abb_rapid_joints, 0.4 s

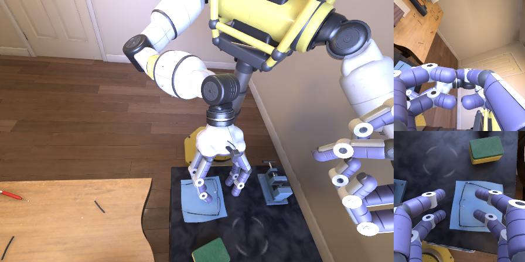R joints 68 -5 -74 88 -129 78 -61, 645 325 74, 28 44 -85, 84 -54 0, 71, tips 29 -46 235, 29 50 235, -29 49 235, -29 -49 235. L joints 23 59 12 106 -54 76 -66, 636 459 432, 35 -91 -22, -32 -34 89, 0, tips 0 0 234, 29 -18 173, -29 -18 173, -29 18 173. Torso joints 573. Camera 938 382 678, -54 -36 -77, -66 74 12
T_ROB_R: MoveAbsJ [67.6,-4.8,-74.1,88.5,-129.0,78.3,-61.2], vmax, fine, tool0;
T_ROB_R: g_MoveTo 70.6;
T_ROB_R: Set_thumb [29.5,-45.9,235.0];
T_ROB_R: Set_index [29.5,50.3,235.5];
T_ROB_R: Set_middle [-29.5,49.3,235.2];
T_ROB_R: Set_ring [-29.5,-49.4,235.3];
T_ROB_L: MoveAbsJ [22.8,59.3,12.0,106.1,-54.5,76.2,-66.4], vmax, fine, tool0;
T_ROB_L: g_MoveTo 0.0;
T_ROB_L: Set_thumb [-0.1,0.4,234.3];
T_ROB_L: Set_index [29.5,-18.1,173.1];
T_ROB_L: Set_middle [-29.5,-18.1,173.3];
T_ROB_L: Set_ring [-29.5,18.1,173.3];
Set_torso [573.3];

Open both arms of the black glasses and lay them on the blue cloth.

T_ROB_R: MoveAbsJ [67.7,-4.8,-74.0,88.5,-128.8,78.4,-61.2], vmax, fine, tool0;
T_ROB_R: g_MoveTo 81.0;
T_ROB_R: Set_thumb [29.5,-53.3,234.7];
T_ROB_R: Set_index [29.5,53.1,234.6];
T_ROB_R: Set_middle [-29.5,53.2,235.0];
T_ROB_R: Set_ring [-29.5,-53.3,235.0];
T_ROB_L: Set_thumb [-0.2,1.0,234.2];
T_ROB_L: Set_index [29.5,-18.2,173.2];
T_ROB_L: Set_middle [-29.5,-18.3,173.3];
T_ROB_L: Set_ring [-29.5,18.3,173.3];
